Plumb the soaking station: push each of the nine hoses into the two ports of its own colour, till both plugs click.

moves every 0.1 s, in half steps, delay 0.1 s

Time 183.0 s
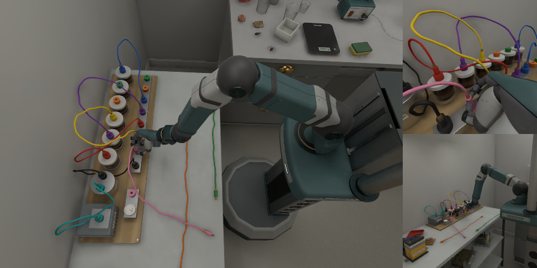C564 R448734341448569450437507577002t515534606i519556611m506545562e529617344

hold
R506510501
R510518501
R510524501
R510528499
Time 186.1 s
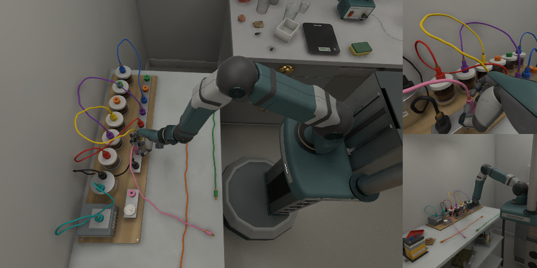C564 R448734341446569452434500575010t517529606i517566608m506544574e529617344

Ri501495500
Rt500502500i500495500
Rt500497500i501495500
Rt500502498i500496497
Rt501508495i502491494m500500497
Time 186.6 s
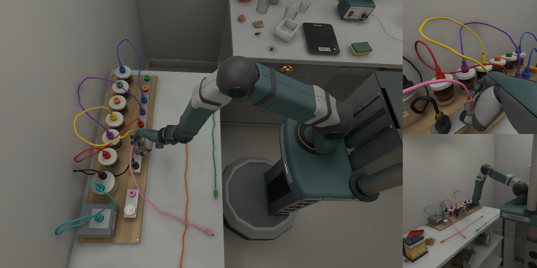C564 R448733341446569452434500575004t518532607i518559609m506544574e529617344

Rt502515493i503487491
Rt502514493i503486491m500500497
Rt502515492i504484490m500500497
Rm500500497
Rm500500497
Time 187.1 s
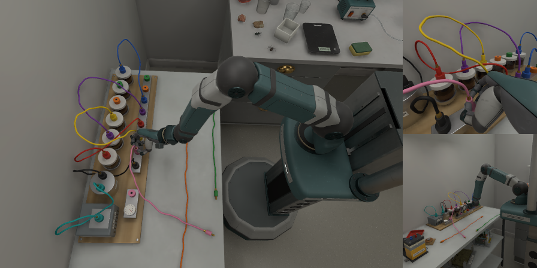C564 R448734341446569452434500575003t518533606i518559608m506544570e529618344

Rm500500497
hold
R502504498m500500497
R502512496498500500500
R502518496
R503524496t501515492m500501498
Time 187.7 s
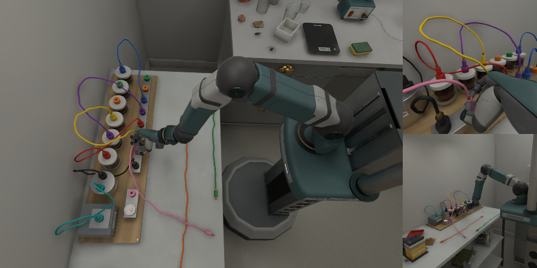C564 R448734341445569452434500575003t518534606i518559608m506544565e528618344

R503526496
R503530496
R505528495
hold
hold
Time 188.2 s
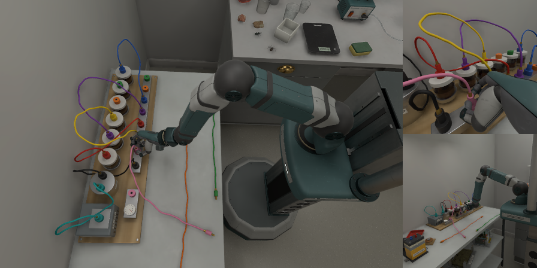C564 R447736341445568452434499575002t520535604i518559607m506545563e527621344

R504508498t500509496i502489495
R500498498t500502499i501497499
R500496498t500498501i500501500
R502496500t500496501i500504500
R512490501t500494500i499507499m500500501
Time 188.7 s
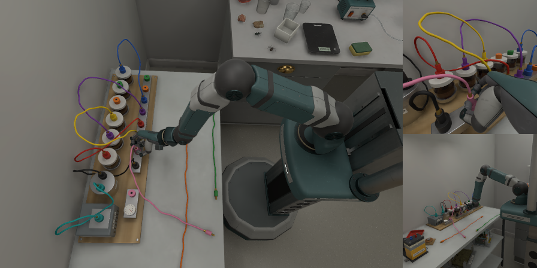C564 R447736341446569452434500575003t520534605i518560608m506545563e528620344

R529482503t498492500i498509499m500499505
R549472502500502500500i499508499m500498507
R567470502t498497501i499504500m500499507
R593472499498502498500i500500501m500500506
R614474490495504493500
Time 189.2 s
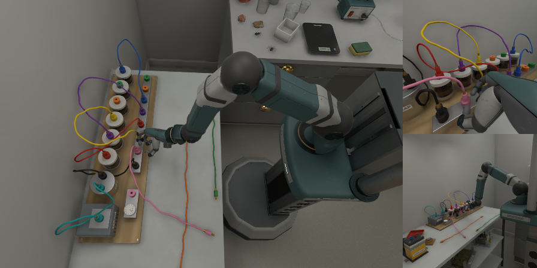C564 R457731341445569452434500576016t518525606i517570607m506543570e531613344

R611466470483506480500m500500503
R596456448474508467500
R572452433468512455500
R557450423470514449500
R548456416473514445500
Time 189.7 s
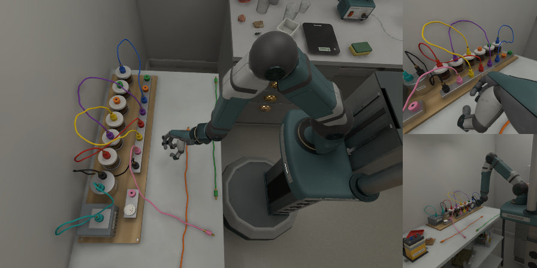C564 R483721333456571445443525578016t517525606i517569608m506543574e545593340

R546464410479516442500
R547476402485516441500
R548488398491516441500
R550502395499518440500
R552514395507518441500
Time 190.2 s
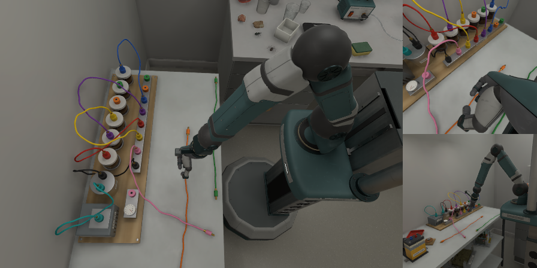C564 R496714310484575436476560577016t517525606i517569608m506543574e560582329

R552522395515518442500
R550530397524518445500
R547536402532516448500
R543542408537514453500
R542548416543516459500
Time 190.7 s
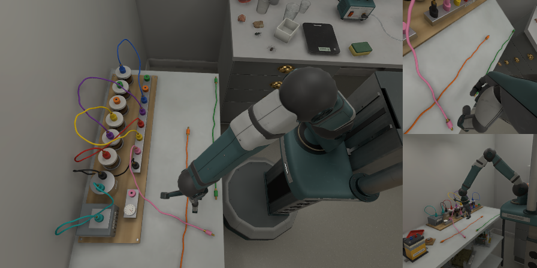C564 R511720284513585449519548586016t517525606i517569608m506543574e553593311

R537552425546516464500
R529558440547514470500
R521560455542512477500
R511554475527508487500
R505544489511504495500
